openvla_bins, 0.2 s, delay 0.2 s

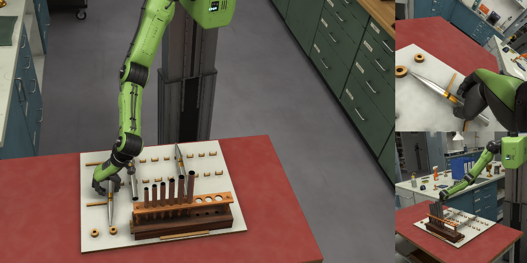R -309 206 1544, 6 71 70, -99 13 -5, 29, tips 15 25 124, 24 69 126, 6 69 125, -9 40 66. Base. Camera 2167, 6 -73 -68

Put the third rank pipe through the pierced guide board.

128 129 130 128 128 128 78 128 128 128 128 128 128 128 128 128 128 128 128 128 128 128
